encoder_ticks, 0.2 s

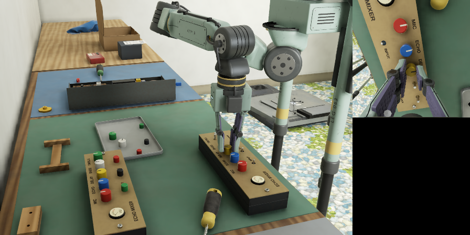R joints 28 108 -77 128 111 -89 25, 503 229 74, 0 0 -100, 97 -22 0, 19. Torso joints 561. Base. Camera 854 943 487, -27 -88 -40, -95 30 -1
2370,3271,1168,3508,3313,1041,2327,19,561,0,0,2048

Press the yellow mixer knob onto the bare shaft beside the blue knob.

2370,3271,1168,3507,3313,1041,2328,34,561,0,0,2048
